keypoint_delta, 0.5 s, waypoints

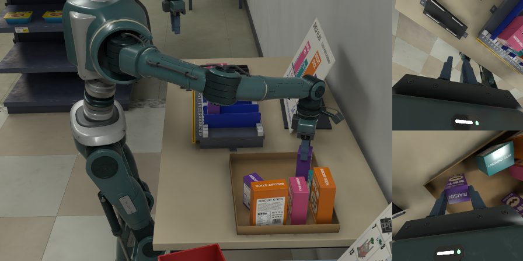R 303 851 1298, 0 100 0, -29 0 -96, 49. L -96 695 1937, 0 100 0, 37 0 -93, 24. Base. Camera 1797, -1 51 86, 100 3 0

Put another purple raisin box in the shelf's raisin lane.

R490466513506501492493501507 L500500500500500500500500500 B500500500
